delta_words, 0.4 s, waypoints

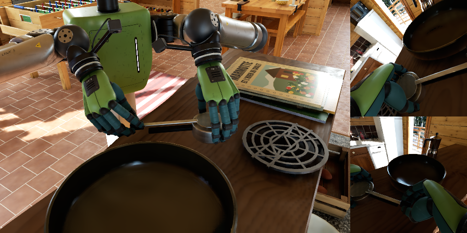R -93 343 491, 56 82 6, 9 1 -100, 10, tips 17 34 124, 29 58 126, 5 59 125, -12 53 122, -28 55 109. L 74 360 505, 1 100 0, -30 0 95, 75, tips 14 -3 125, 21 -93 125, 4 -93 125, -13 -86 122, -27 -86 110. Camera 1542, -1 55 83, 100 1 0

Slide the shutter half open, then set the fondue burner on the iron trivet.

R left 4 away 1 tipaway 0 close 10t503535483i491478490m500486493r500498500l500498500 L left 1 up 1 tipaway 0 close 15t506461495i499524499m500514499r500502500l499497499
